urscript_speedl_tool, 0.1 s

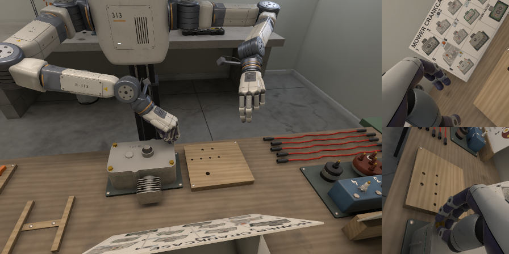R -67 489 528, 3 100 -1, 98 -3 -17, 1, tips 15 40 123, 25 58 125, 5 54 124, -10 40 58, -22 40 53. L 195 386 540, 15 94 -30, 29 25 92, 50, tips 15 -15 124, 24 -79 126, 6 -79 125, -10 -40 66, -21 -39 60. Base. Camera 604, 2 63 77, 100 -3 0

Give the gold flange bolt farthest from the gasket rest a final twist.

speedl(in_tool([-0.006, 0.004, -0.001, 0.00, -0.06, 1.24]), a=5) # right
rq_move(255) # right
set_thumb([0.000, 0.000, 0.000]) # right
set_index([0.000, 0.000, 0.000]) # right
set_middle([0.000, 0.000, 0.000]) # right
set_ring([0.000, 0.000, 0.000]) # right
set_little([0.000, 0.000, 0.000]) # right
speedl(in_tool([0.000, 0.000, 0.000, 0.00, 0.00, 0.00]), a=5) # left
rq_move(123) # left
set_thumb([0.000, 0.000, 0.000]) # left
set_index([0.000, 0.000, 0.000]) # left
set_middle([0.000, 0.000, 0.000]) # left
set_ring([0.000, 0.000, 0.000]) # left
set_little([0.000, 0.000, 0.000]) # left
set_base([0.000, 0.000, 0.00])
